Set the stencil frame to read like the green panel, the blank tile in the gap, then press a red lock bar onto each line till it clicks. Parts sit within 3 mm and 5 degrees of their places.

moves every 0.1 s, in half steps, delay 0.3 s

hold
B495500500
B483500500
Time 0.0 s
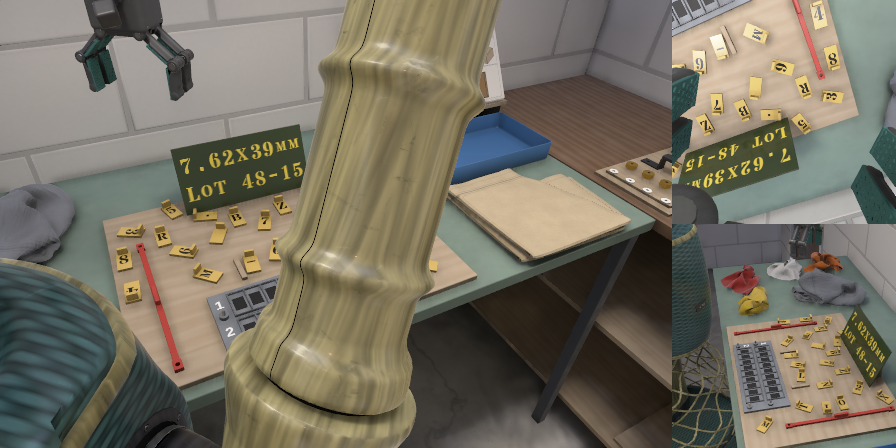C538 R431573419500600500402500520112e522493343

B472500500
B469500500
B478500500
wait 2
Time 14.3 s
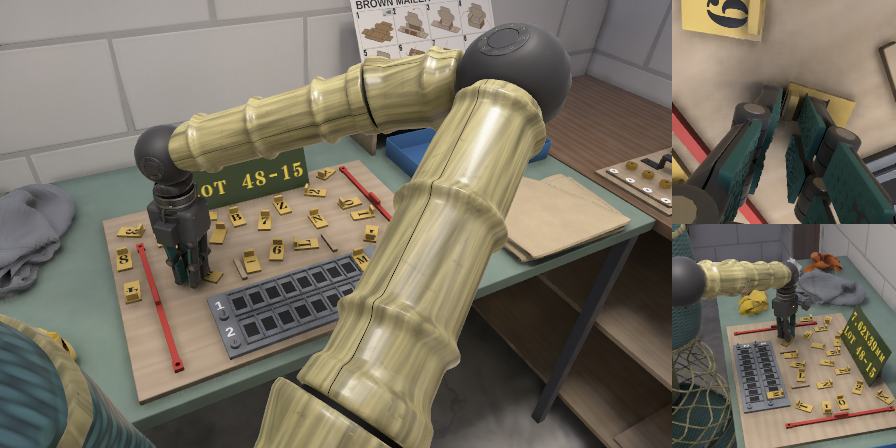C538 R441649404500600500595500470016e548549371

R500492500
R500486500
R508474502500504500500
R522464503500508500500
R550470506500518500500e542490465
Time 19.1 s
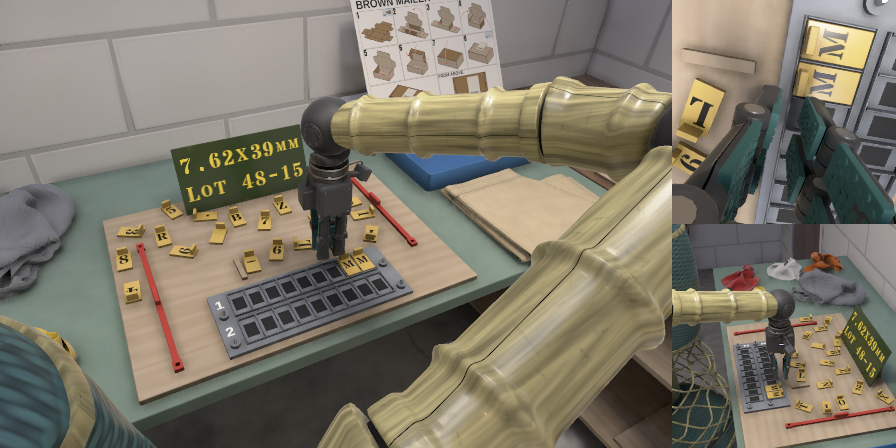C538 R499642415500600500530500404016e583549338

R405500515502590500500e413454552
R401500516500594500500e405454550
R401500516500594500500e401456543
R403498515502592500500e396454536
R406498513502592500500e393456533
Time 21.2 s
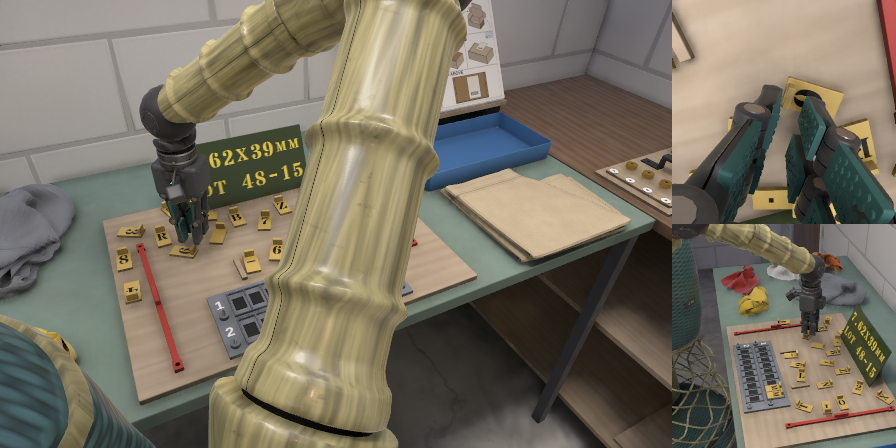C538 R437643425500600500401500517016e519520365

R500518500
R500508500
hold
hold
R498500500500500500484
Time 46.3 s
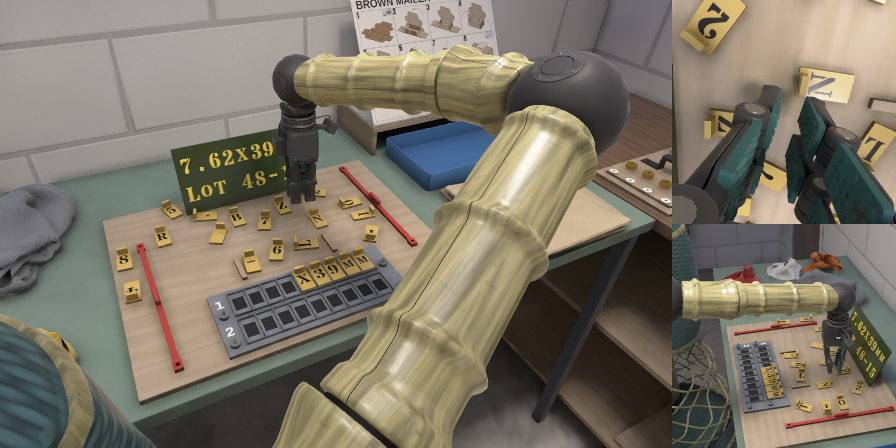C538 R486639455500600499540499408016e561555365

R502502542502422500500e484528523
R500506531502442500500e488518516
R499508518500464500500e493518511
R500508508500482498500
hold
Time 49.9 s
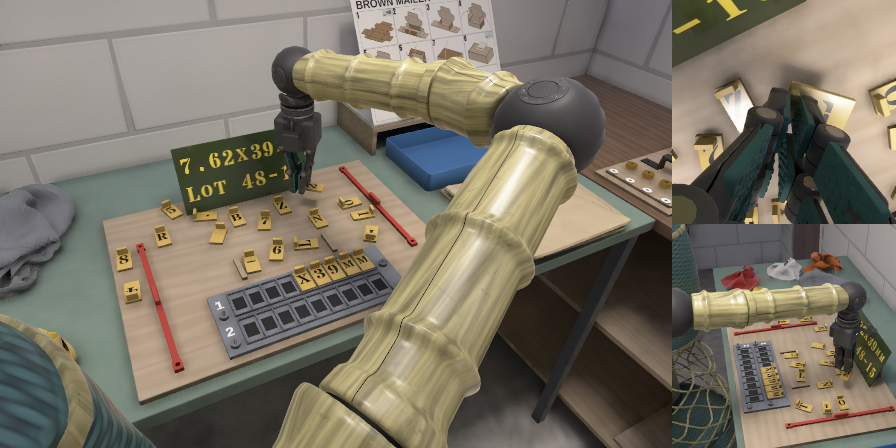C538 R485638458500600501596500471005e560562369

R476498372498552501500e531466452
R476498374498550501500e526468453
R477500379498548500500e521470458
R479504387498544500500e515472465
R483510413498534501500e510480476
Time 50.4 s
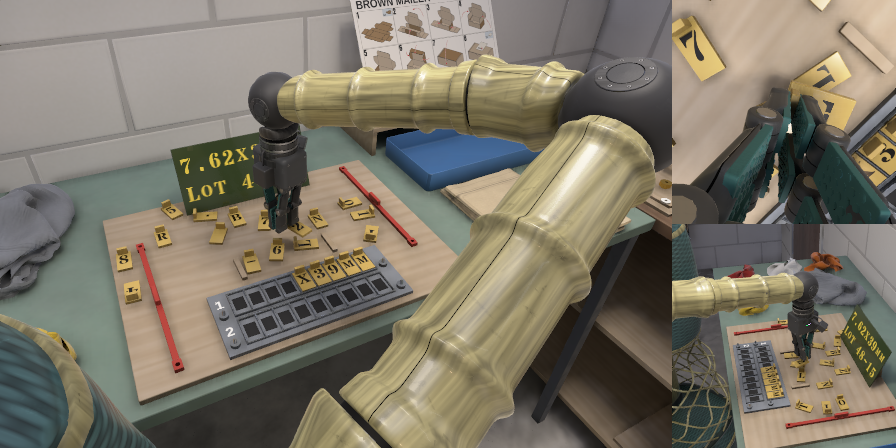C538 R479637424500600501572501430005e571552354

R488518441498524501500e505492489
R493518469498514500500
R496512491
R499506498
hold
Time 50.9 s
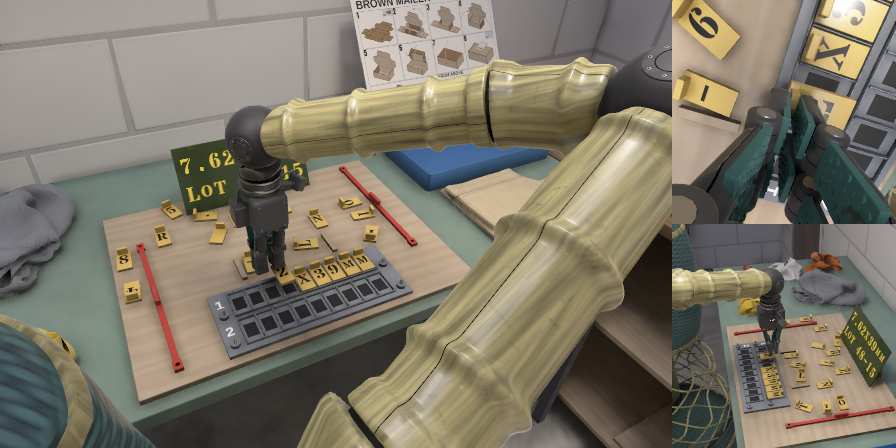C538 R475640400500600500546500411005e575545346

hold
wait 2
R503502503
R507508506
R511512507500502500500
R511514507
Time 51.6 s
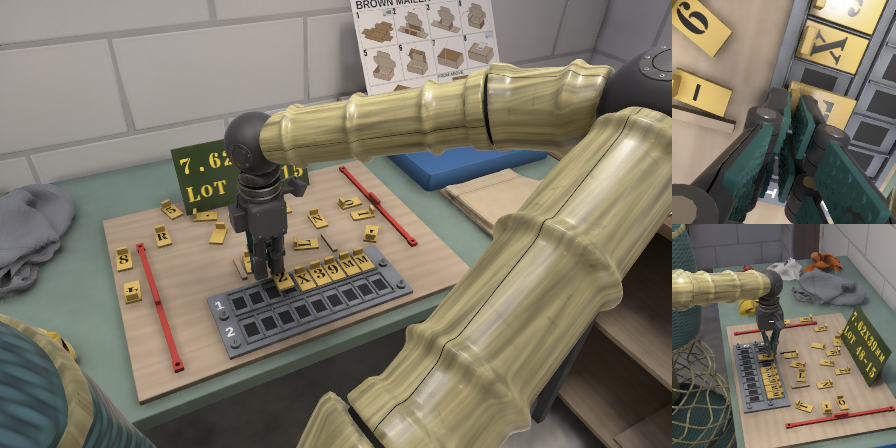C538 R475641400500600500545500411005e575546346

R505512503
R502510500
R500508500
R500508500
R498506500
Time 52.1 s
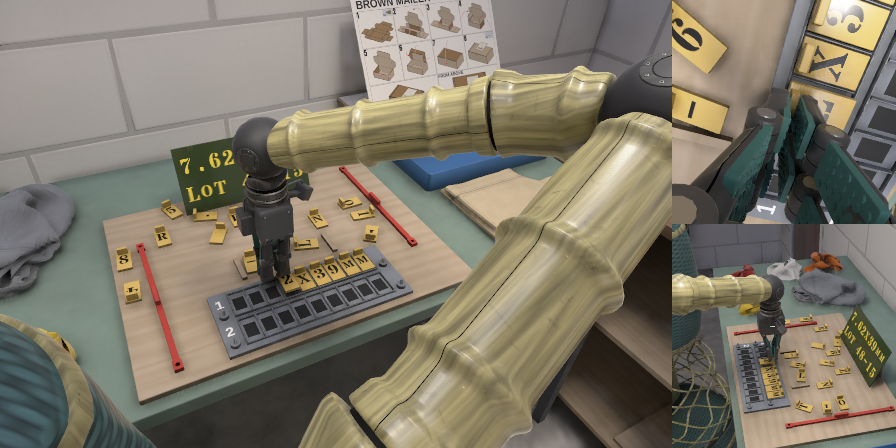C538 R477644401500600500544500410005e576547346

hold
hold
hold
R500502502500500502510
hold
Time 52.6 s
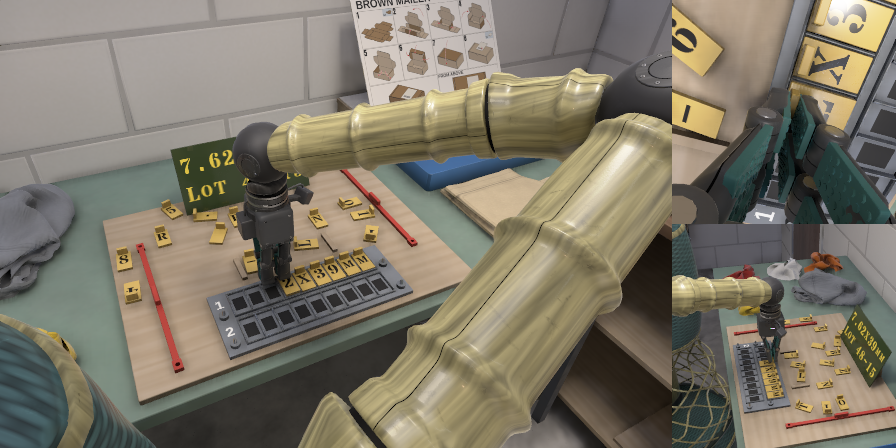C538 R477646401501600500544500410005e576547347

hold
hold
R498496500
R498492500
R500486500
R500478502e501496494
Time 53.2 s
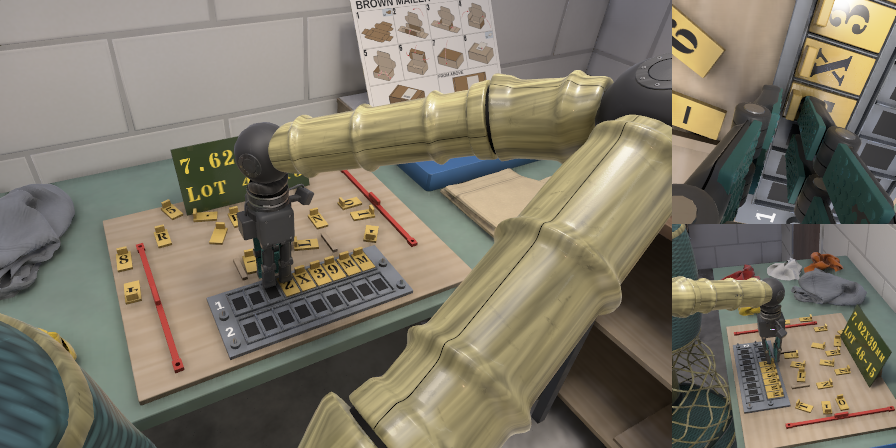C538 R477646401500600500544500410016e576548347

R497478514500506500500e496496501
R494488533500518500500e482494514
R487496559500528498500e470494530
R483500582500538498500e456496545
R481500590500542500500e453496546
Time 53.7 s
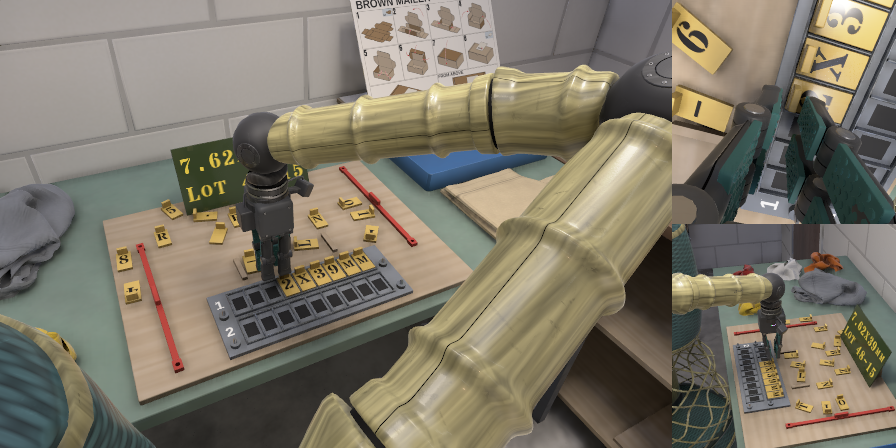C538 R477642402500600500542500409016e576547346

R483500582500540500500e454498542
R487500561502530500500
R491500535502518500500
R496500516502508500500
hold
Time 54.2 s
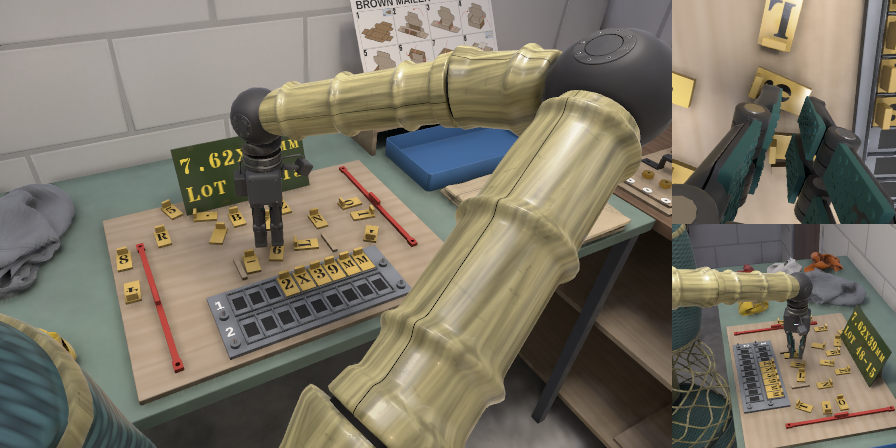C538 R473642423500600499510499400016e565546357

R500500500
hold
hold
hold
R500502500
R500506500
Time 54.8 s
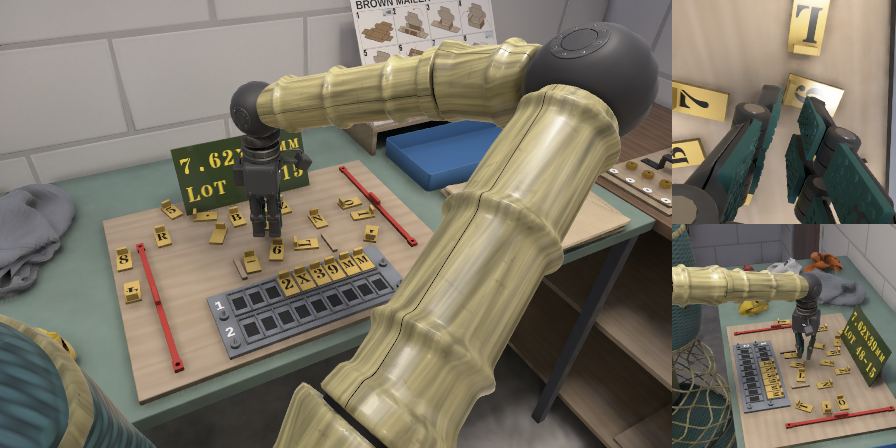C538 R472642428500600500501500400016e562545359

R498514500
R499522498
R500526498
R500524500e500514508
R500516500e500512506
R500508500e499506504
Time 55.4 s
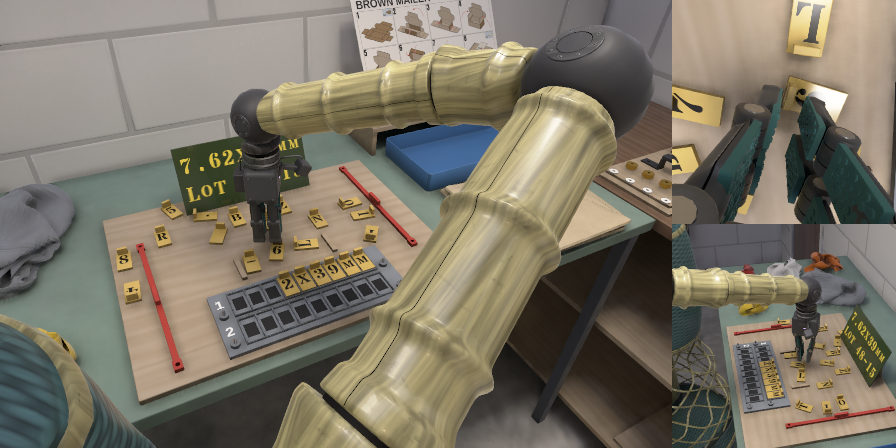C538 R471645428500600500501500400016e562546360

Re500502502
hold
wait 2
R500500500500500500484
hold
hold
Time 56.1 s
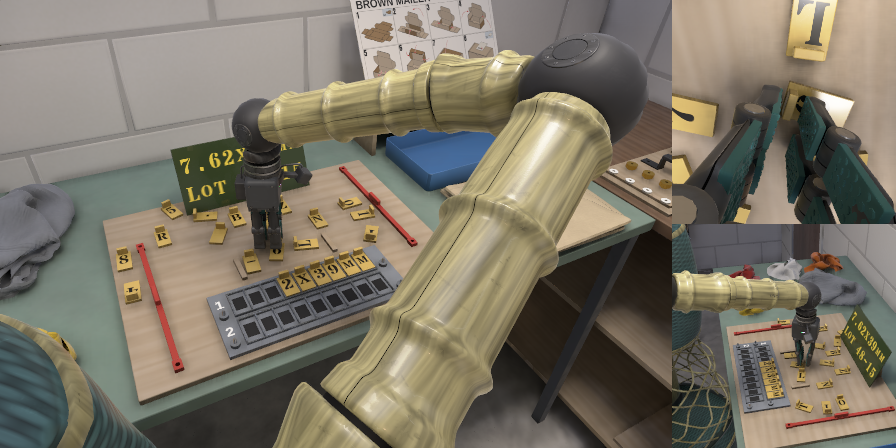C538 R472649428500600500501500400016e562548361

hold
R498496500
R498490500
R499476496500498500500
R499460487500494500500
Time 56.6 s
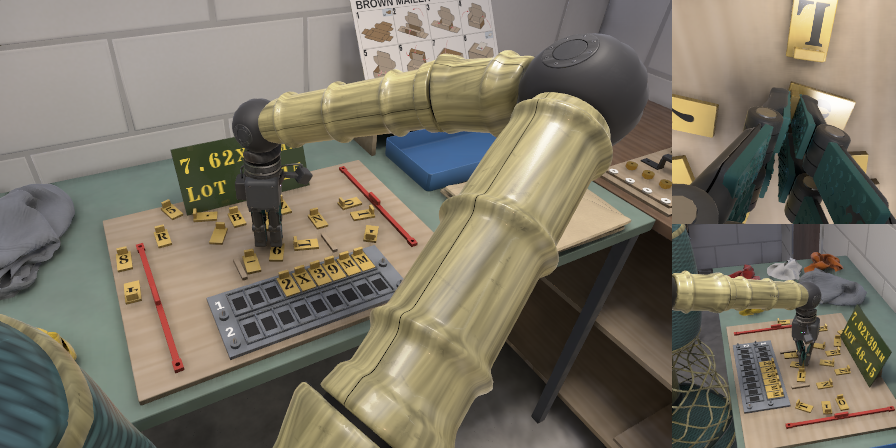C538 R472649428500600500501500400005e562549361

R495460464500486500500e514482477
R490472434500474500500e521488472
R487484410500464500500e527492468
R487492396498458500500e529494468
R488502402498460500500e525500473
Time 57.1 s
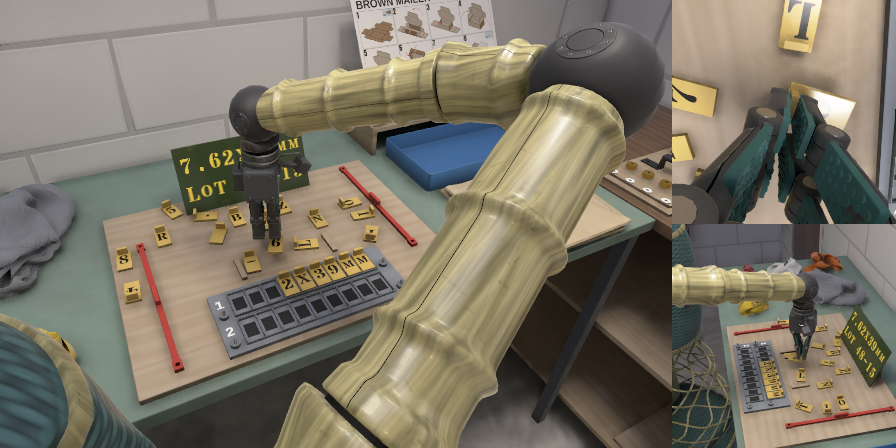C538 R471642424500600500507500400005e564545357

R490508423498468500500e517502484
R494510451498478500500e510504492
R495508478
R498506493
R499504498498498500500
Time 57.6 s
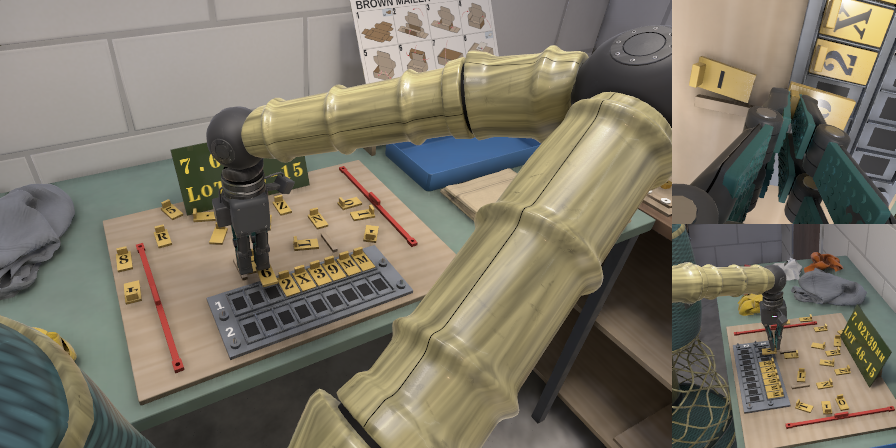C538 R468640399500600501540501408005e570543350

hold
R500500500500500500500
hold
hold
hold
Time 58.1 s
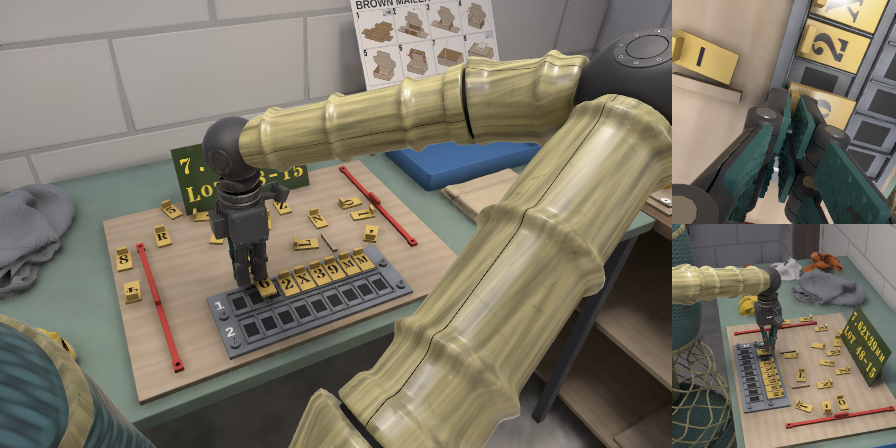C538 R468642396500600500545500411005e571544350

R503502503
R509506506
R513512507
R513514507
R507510506
R501508502
R498508500
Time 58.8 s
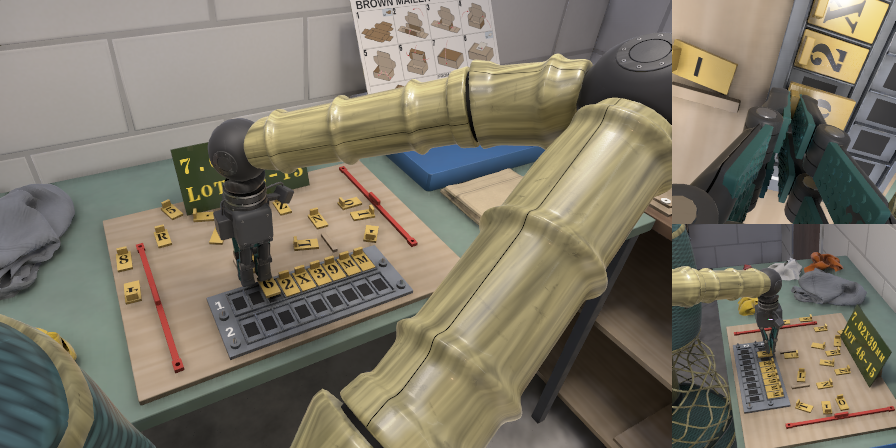C538 R470643397500600500545500411005e572545349

R499508498
R500506500
R500504500
hold
hold
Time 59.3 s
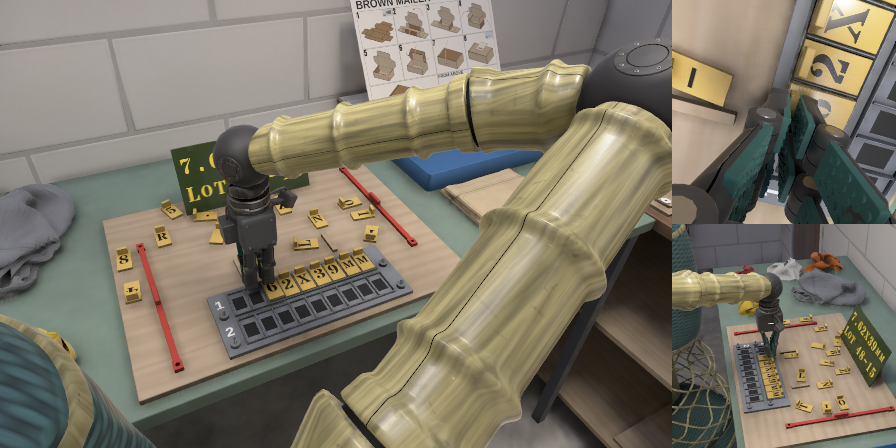C538 R471646398500600500545500410005e572546350

hold
R500500500500500500510
hold
hold
hold
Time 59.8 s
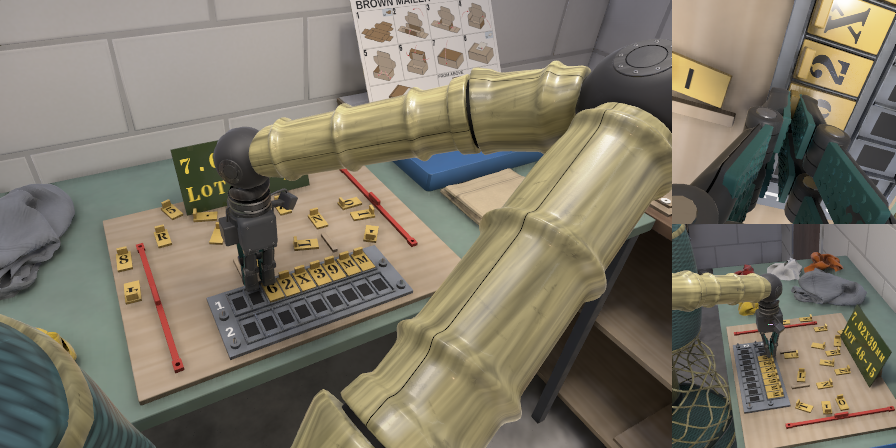C538 R471646398500600500545500410005e572546350

R498496500
R498492500
R498484501e503500497
R497476503500498500500
R488478514500490500500
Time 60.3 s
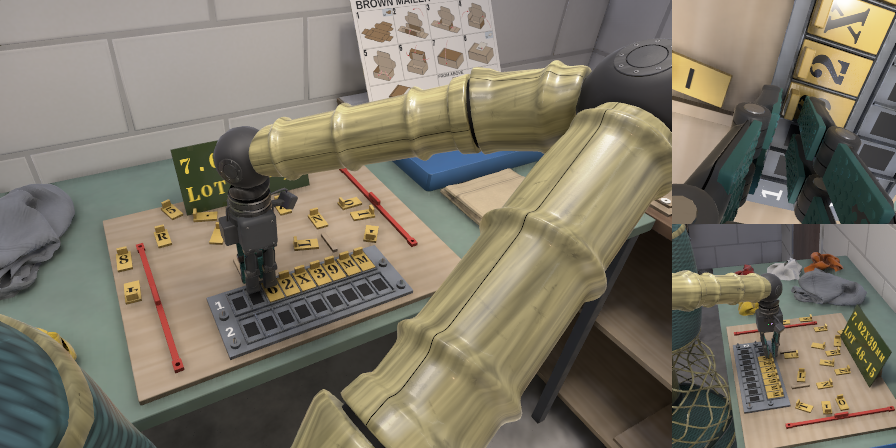C538 R471646398500600500545500410016e572546350

R474486531500476500500
R454496552500458500500
R437500577500442500500e444524568
R423500592500430500500e431534579
R418502597500424500500e422538581
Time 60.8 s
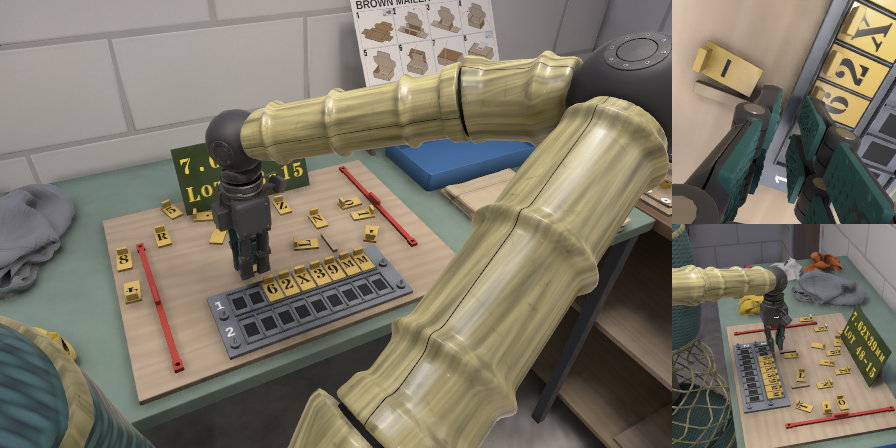C538 R466641403500600500556500417016e570545352

R415502600502422500500e416540578
R415502598502422500500e416542572
R422502590502428500500e421540561
R435502577502440500500e433532547
R456500553502458500500
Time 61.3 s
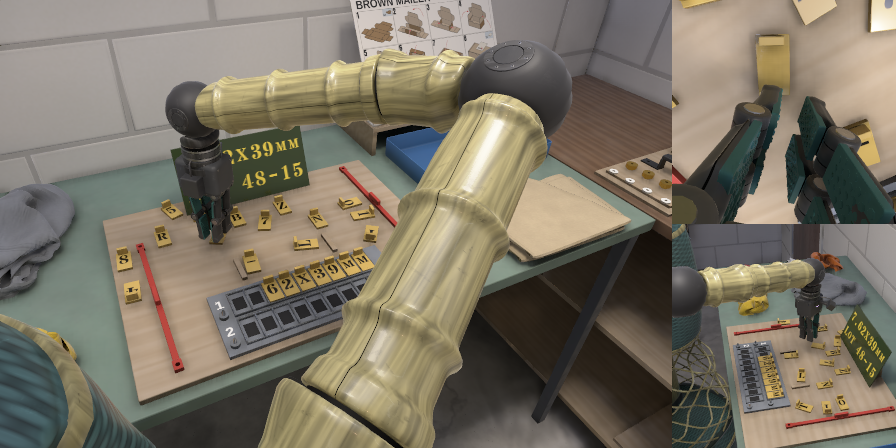C538 R445641429500600499596499472016e550554372

R476498531502476500500
R491500512502490500500
R497500503
hold
hold
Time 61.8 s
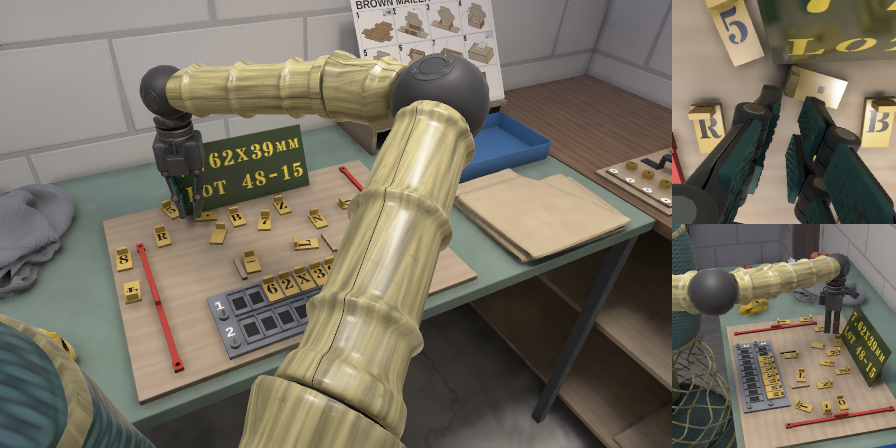C538 R432642444501600499599500514016e533561384

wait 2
R500502498
R503506497
R503514497
R501520496
R500524498
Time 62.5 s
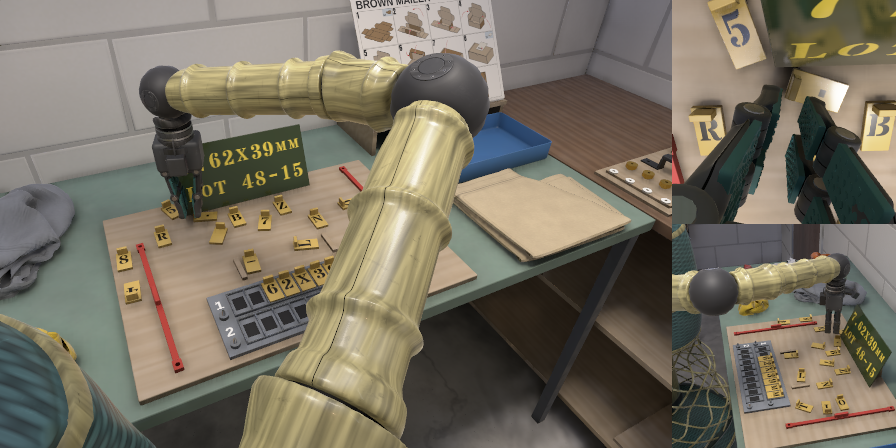C538 R432642444500600500599500514016e533561384

R500524500e503518505
R500516500
R500508500
hold
hold
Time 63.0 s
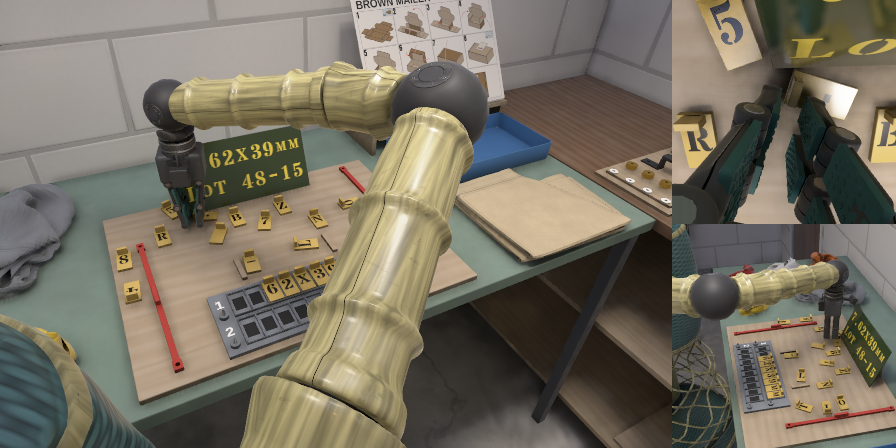C538 R432648443500600500599500514016e534564385

hold
R500500500500500500484
hold
hold
hold
hold
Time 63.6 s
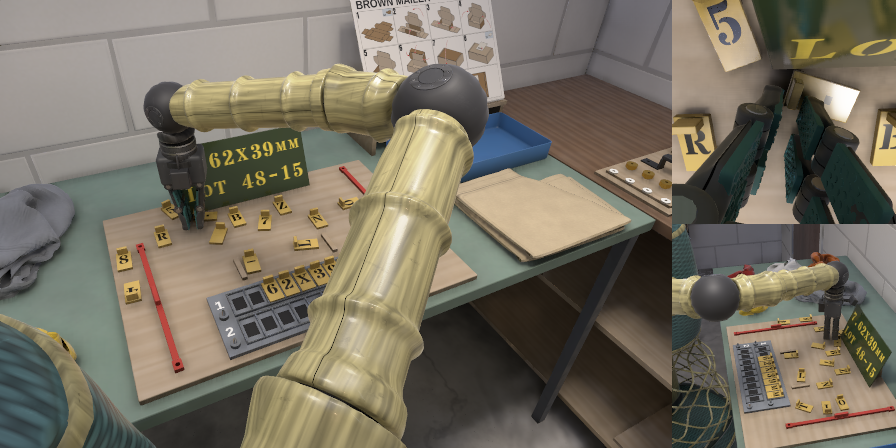C538 R432648443500600500599500514007e534565385

R500494500
R500484498
R504468493500504500500
R508458484500512500500
R520464460500528500500e531470475
R533478434500546500500e548468465
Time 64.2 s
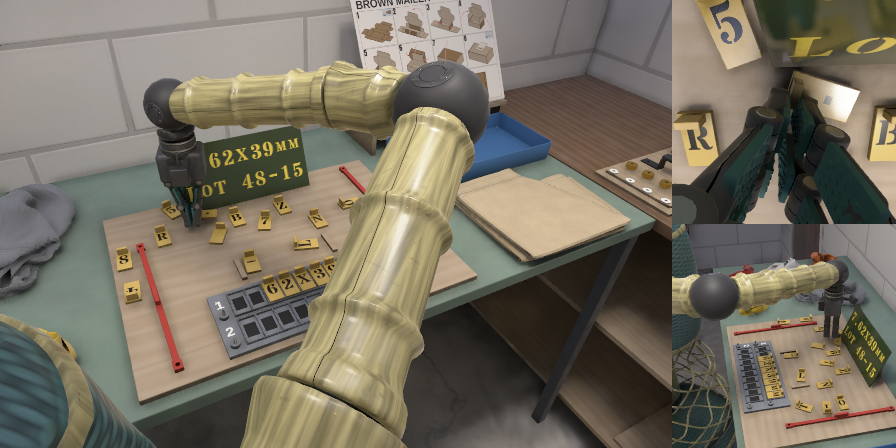C538 R433646443500600500599500514005e534564385

R547488413500562500500e562460452
R555494396500572502500e568458443
R559498387498578501500e568454435
R560498385498580500500e565454432
R556500390498576500500e558458434
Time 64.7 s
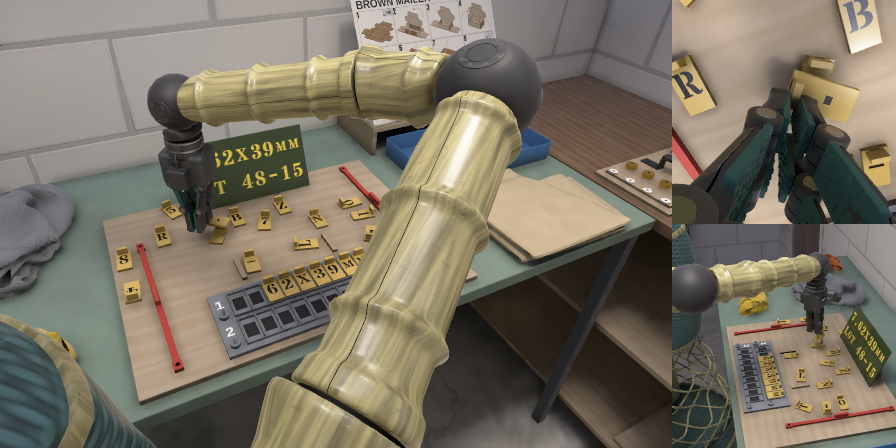C538 R441639427500600501596500473005e544555376

R552502400498570500500e551462437
R540506421498556500500e539474450
R528510447496538499500
R515510473496522499500
R505508489
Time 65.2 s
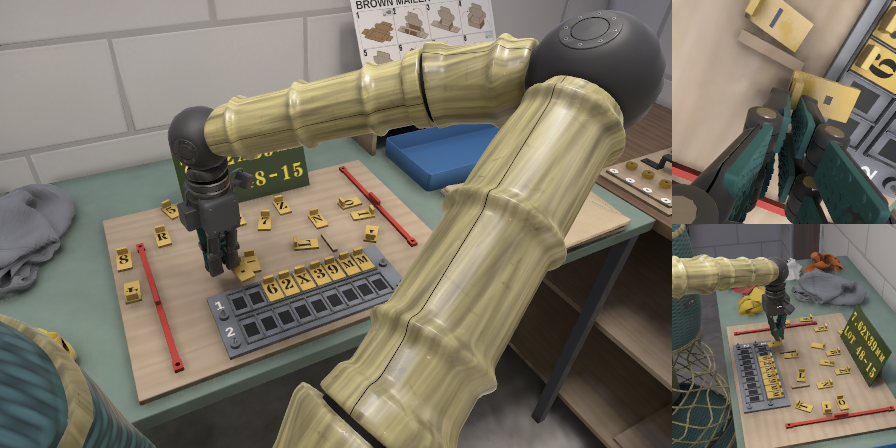C538 R457640398500600501557501418005e561543358

R501504496500502500500
hold
hold
hold
hold
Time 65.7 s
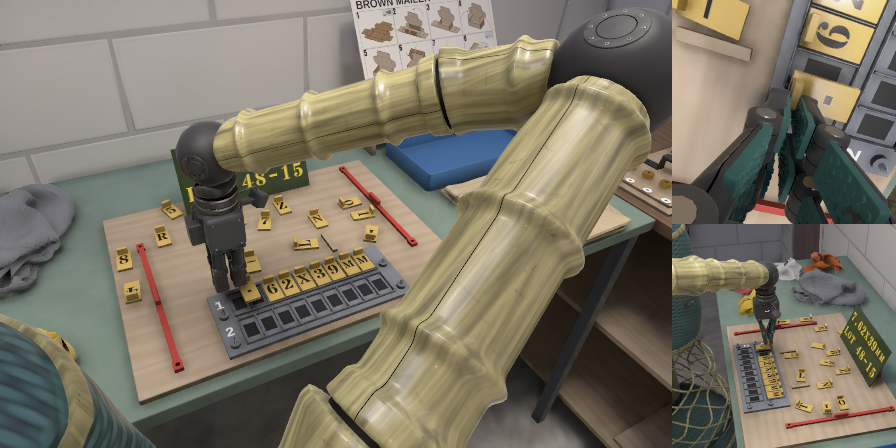C538 R460642392500600500544500410005e565541353

R503502503
R507508504
R511512507
R511514507
R507512504
R502508500
R498506500
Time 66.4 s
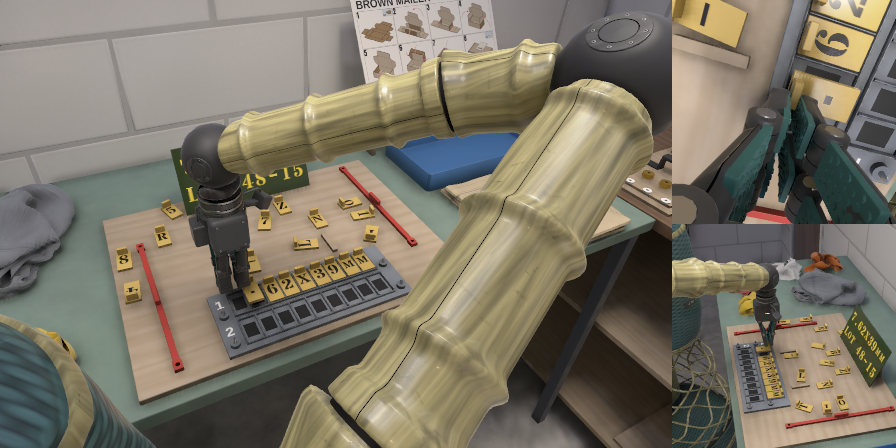C538 R461643393500600500544500410005e566542353

R498506500
R500506500
R500504500
hold
hold
